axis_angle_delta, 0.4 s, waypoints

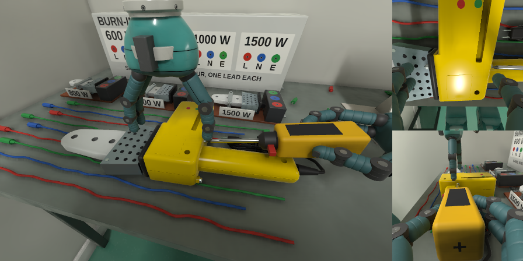R 395 -118 86, -7 99 -16, 100 7 0, 35, tips 0 -25 144, 12 27 146, -12 27 146. L 375 105 87, -1 -3 -100, -1 -100 3, 109, tips 0 59 149, 12 -68 147, -12 -68 147. Base. Head 14 40. Camera 191 20 243, 75 18 -64, 23 -97 0

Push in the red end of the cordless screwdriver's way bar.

right position: 0.0 0.0 0.1; rotation: 0.79 -0.30 0.54 0.1; gripper: 2.0; thumb: 0.0 3.9 -2.2; index: 0.0 -3.4 -1.4; middle: 0.0 -3.4 -1.5
left position: 0.6 -3.1 2.7; rotation: 0.11 0.00 0.99 12.5; gripper: 8.8; thumb: 0.0 -0.5 -0.4; index: 0.0 1.8 -0.1; middle: 0.0 1.8 -0.1
base: 0.0 0.0 0.0
